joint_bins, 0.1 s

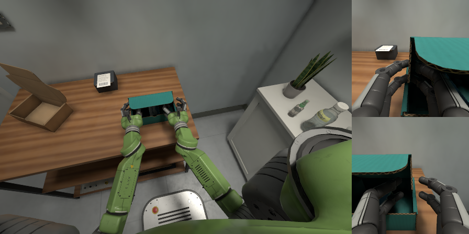R joints -23 -47 56 88 -49 -31 154, 555 -99 910, 99 1 -15, 2 -100 1, 34, tips 19 -25 147, 18 26 146, -18 26 146, -18 -24 146. L joints -20 -34 42 92 -42 -32 147, 583 109 906, 99 2 -14, 1 -100 -1, 0, tips 18 5 146, 18 -8 147, -18 -9 146, -18 5 146. Torso joints 638. Base. Head -12 56. Camera 101 -15 1473, 54 -12 -83, -21 -98 0

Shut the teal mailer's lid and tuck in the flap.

126 119 133 140 154 107 97 96 128 128 128 128 128 128 128 128 129 128 128 128 128 128 128 128 128 128 128 0 128 128 128 128 128 128 128 128 128 128 128 128 128 128 128 128 128 128
